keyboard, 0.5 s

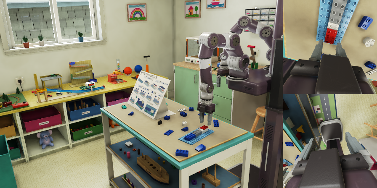R 613 566 1901, 0 100 0, 85 0 52, 94. L 363 662 1426, -1 100 0, -71 0 71, 43. Base. Camera 731, -2 31 95, 100 5 0

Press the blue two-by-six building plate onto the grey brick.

L> d72 f11 w79 q29 z6
